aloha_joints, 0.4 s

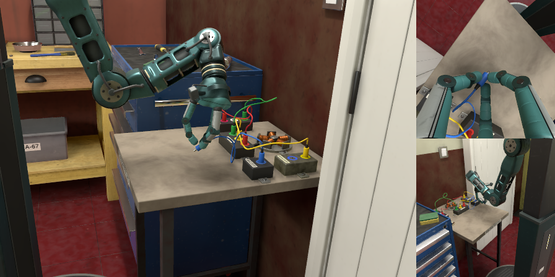R joints -9 14 106 -48 -112 -133, 411 -39 888, -23 -13 -96, -41 91 -2, 12, tips 0 -16 152, 11 6 150, -13 8 152. Torso joints 696. Base. Camera 338 -949 1246, 9 93 -36, 100 -9 3
[-0.153, 0.240, 1.859, -0.841, -1.961, -2.328, 0.08, 0.000, -0.016, 0.152, 0.011, 0.006, 0.150, -0.013, 0.008, 0.152, 0.696, 0.000, 0.000, 0.000]

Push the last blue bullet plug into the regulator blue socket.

[-0.248, 0.189, 1.905, -0.913, -1.918, -2.013, 0.07, 0.000, -0.014, 0.150, 0.011, 0.006, 0.151, -0.012, 0.007, 0.151, 0.696, 0.000, 0.000, 0.000]
